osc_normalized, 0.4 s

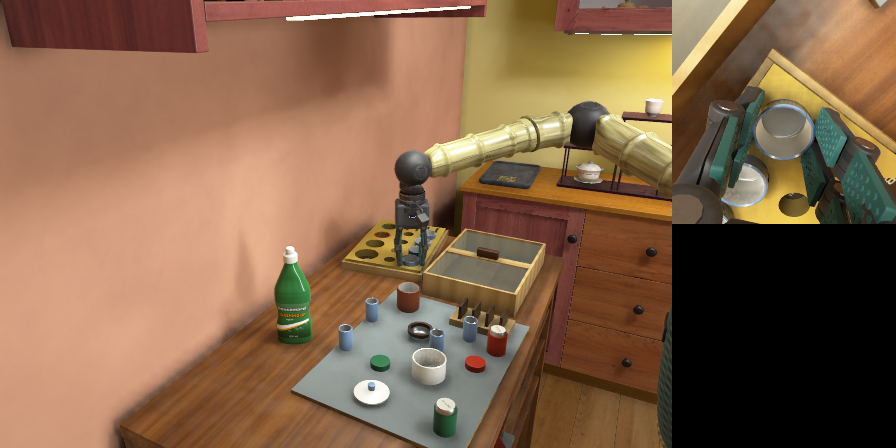R 767 -199 803, -1 0 -100, 86 50 -1, 42. Camera 224 939 1408, 52 -77 -38, -83 -55 -2

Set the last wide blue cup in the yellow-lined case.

[0.000, 0.000, 0.000, 0.000, 0.000, 0.000, -0.03]
